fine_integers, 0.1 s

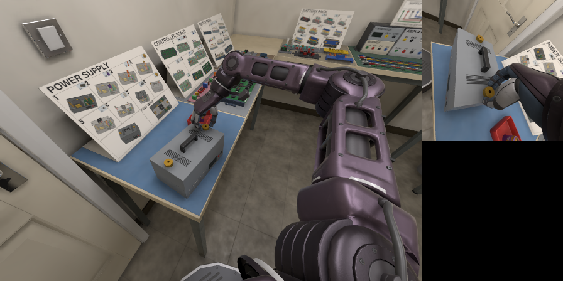R 483 -239 132, 0 0 -100, 21 98 0, 25, tips 12 20 105, 20 58 105, 6 58 105, -8 34 53, -18 33 49. Base. Head -31 46. Camera 120 -44 482, 60 -36 -72, -51 -86 0
48289,-23881,13158,-3237,-31213,-6,2502,1238,2041,10455,1983,5805,10504,557,5800,10530,-843,3415,5350,-1809,3336,4894,0,0,0,-5375,7979

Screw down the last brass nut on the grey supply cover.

48260,-23790,13092,1275,-31346,-13,2460,1255,2048,10454,1981,5812,10502,560,5802,10532,-843,3415,5550,-1811,3350,4944,-10,16,4,-5368,7980
